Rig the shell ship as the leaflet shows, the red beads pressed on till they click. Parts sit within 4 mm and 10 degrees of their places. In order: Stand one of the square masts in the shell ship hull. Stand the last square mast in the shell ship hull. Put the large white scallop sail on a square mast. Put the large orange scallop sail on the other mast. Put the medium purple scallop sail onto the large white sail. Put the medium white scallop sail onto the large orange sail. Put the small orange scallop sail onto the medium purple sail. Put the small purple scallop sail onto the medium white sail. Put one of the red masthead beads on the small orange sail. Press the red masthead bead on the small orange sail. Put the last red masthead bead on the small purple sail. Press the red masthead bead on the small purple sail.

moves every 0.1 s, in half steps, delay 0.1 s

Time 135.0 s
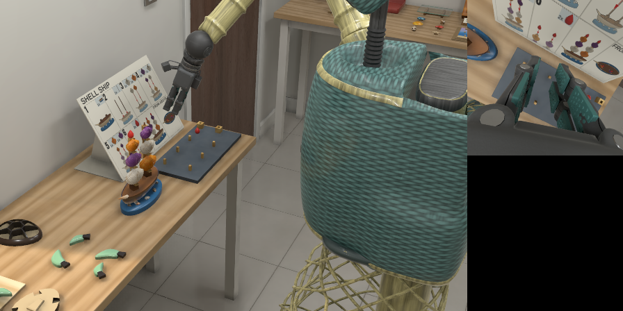C531 R457736730463593504514501599026e565606764

R533548589500480500500
R533550589500478500500
R533552589502478501500
R530554584502474501500
R531558576502474501500
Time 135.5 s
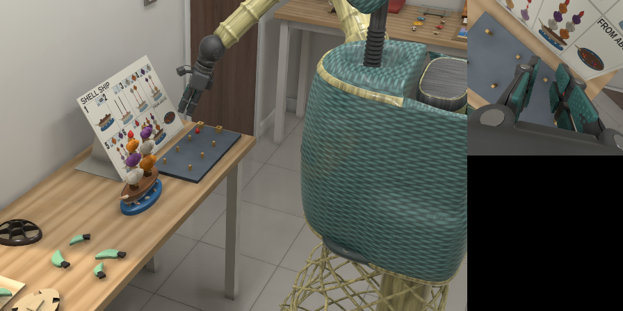C531 R466750754463593497493500600026e582626782

R529558562502482501500
R525556546501492498500
R515544525
R511534512502498501500
R506518502
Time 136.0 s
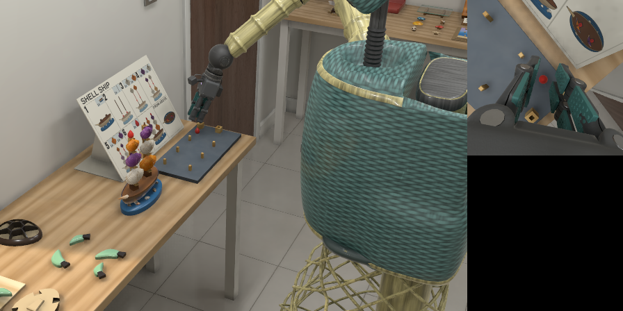C531 R472765767463593493481500598026e587638789

R503506500
hold
hold
hold
hold
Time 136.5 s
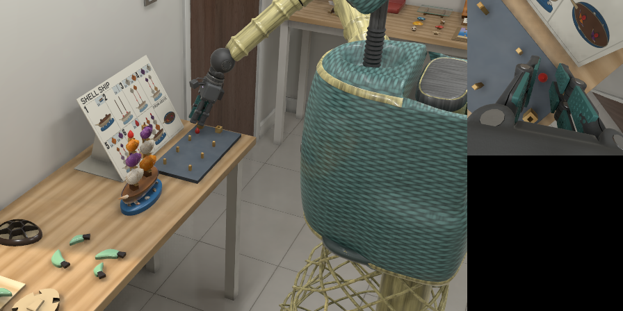C531 R473766767463593493481500598026e587638789

hold
hold
R501498498
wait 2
R500500500
R497508500
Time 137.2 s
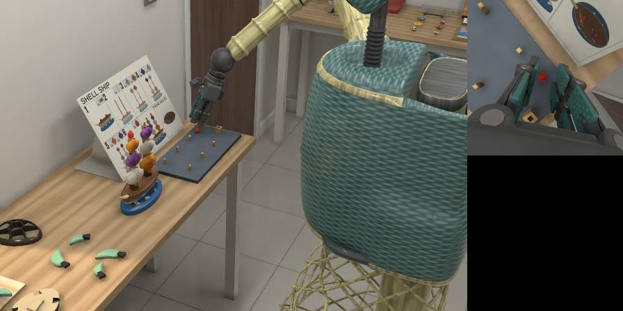C531 R473766767463593493481500598026e587638789

R492522501500500497500
R489532501
R487534500
R490530497
R491526495
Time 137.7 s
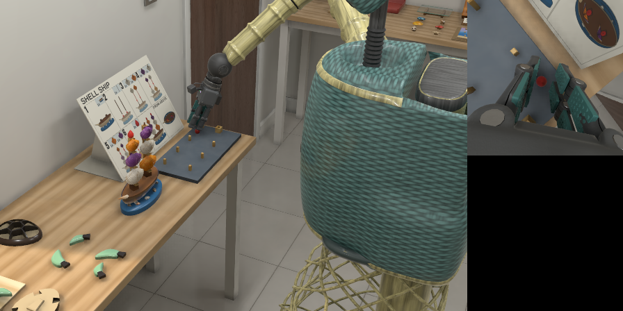C531 R470774767464593492481501598026e580641789

R491516498
hold
R498502499502500501490
R497502497500500500474
hold
